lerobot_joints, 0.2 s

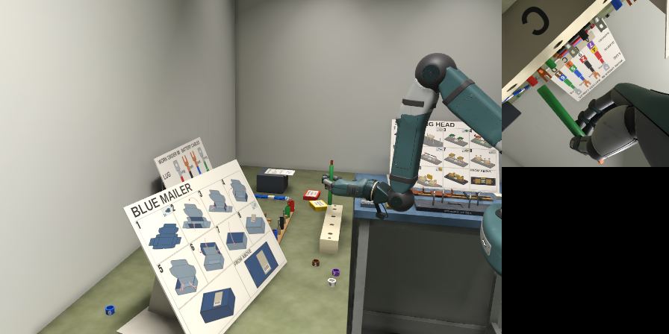R joints 12 40 136 -93 -92, 580 -148 966, 65 -76 11, 76 65 3, 8, tips 15 34 124, 24 57 125, 7 57 126. Torso joints 592. Base. Camera 274 1157 1339, 40 -88 -25, -91 -41 0
{"j1.pos": 12.3, "j2.pos": 40.5, "j3.pos": 136.2, "j4.pos": -92.5, "j5.pos": -92.4, "grip.pos": 9, "thumb_x.pos": 15.2, "thumb_y.pos": 34.2, "thumb_z.pos": 124.5, "index_x.pos": 23.9, "index_y.pos": 57.4, "index_z.pos": 125.5, "middle_x.pos": 6.6, "middle_y.pos": 57.4, "middle_z.pos": 125.6, "t1.pos": 591.5, "forward.pos": 0.0, "left.pos": 0.0, "turn_left.pos": 0.0}

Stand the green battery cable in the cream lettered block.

{"j1.pos": 13.4, "j2.pos": 44.5, "j3.pos": 136.2, "j4.pos": -99.1, "j5.pos": -96.0, "grip.pos": 0, "thumb_x.pos": 15.6, "thumb_y.pos": 44.1, "thumb_z.pos": 121.6, "index_x.pos": 23.1, "index_y.pos": 53.4, "index_z.pos": 124.2, "middle_x.pos": 6.3, "middle_y.pos": 52.6, "middle_z.pos": 123.6, "t1.pos": 591.6, "forward.pos": 0.0, "left.pos": 0.0, "turn_left.pos": 0.0}
